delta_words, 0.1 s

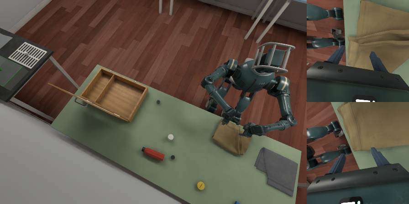R 603 1335 417, 21 98 6, -55 17 -82, 77. L 733 1338 327, -2 97 23, -55 18 -82, 77. Base. Camera 2235, -1 91 40, 100 1 0

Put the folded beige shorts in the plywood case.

R down 1 near 1 tipaway 0 L down 1 near 1 tipaway 0 B552501500
